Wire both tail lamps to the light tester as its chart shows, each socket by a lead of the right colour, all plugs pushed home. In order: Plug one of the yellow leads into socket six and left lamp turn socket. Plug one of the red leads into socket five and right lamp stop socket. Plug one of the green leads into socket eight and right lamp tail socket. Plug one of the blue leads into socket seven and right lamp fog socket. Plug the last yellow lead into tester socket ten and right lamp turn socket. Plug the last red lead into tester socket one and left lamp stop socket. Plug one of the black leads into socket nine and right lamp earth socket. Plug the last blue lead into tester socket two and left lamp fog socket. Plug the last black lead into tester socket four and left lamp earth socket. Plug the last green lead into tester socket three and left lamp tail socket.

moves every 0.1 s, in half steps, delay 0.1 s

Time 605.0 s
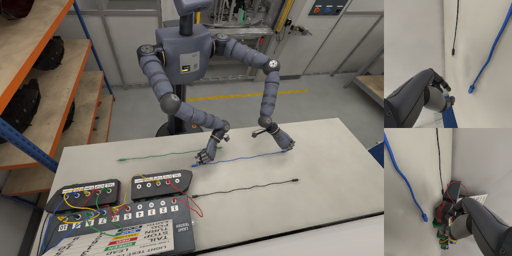C553 R523709352421559483519497402006t515532625i515562625m507544574r490540566l479540559e486640386 L656709379580559514480503598005t516468624i515438626m506456574r490460566l478461560e622635463

R498504500
hold
L500500500
R500502500 L500502500
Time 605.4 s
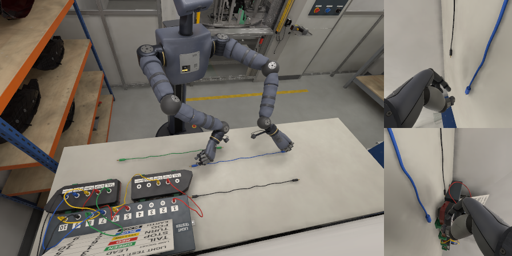C553 R522711352421559482519497402006t515532625i515562625m507544574r490540566l479540559e486641386 L656710379580558514480503598005t516468624i515438626m506456574r490460566l478461560e622636462

R500514500 L500514500
R500528500 L500528500
R500540500e510522510 L498542500
R500548502e513526513 L500548500500502500500
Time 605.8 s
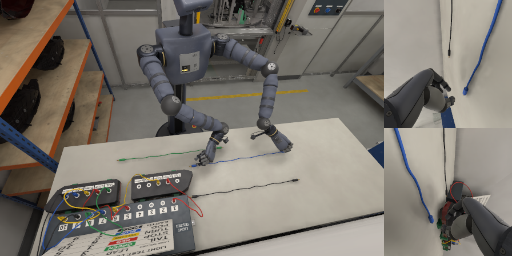C553 R522714352421559483519497402006t515532625i515562625m507544574r490540566l479540559e487644387 L656714379580559514480503598005t516468624i515438626m506456574r490460566l478461560e621639462

R500546502 L500546500
R500536500 L500536500
R500524500 L498524500
R500514500 L499514502
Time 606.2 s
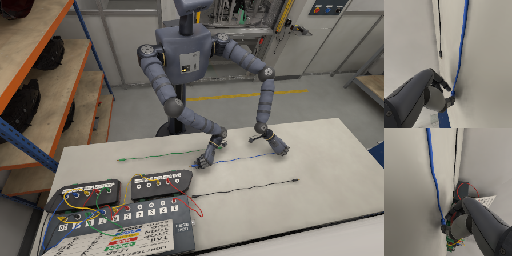C553 R523723352421559483519497402006t515532625i515562625m507544574r490540566l479540559e489649390 L656723379580559514481503598005t516468624i515438626m506456574r490460566l478461560e619645460

R500506500t501499500
Lt501502501
Rt502499500
Rt502505500i501496500 Lt501497501i501506500
Lt502496500
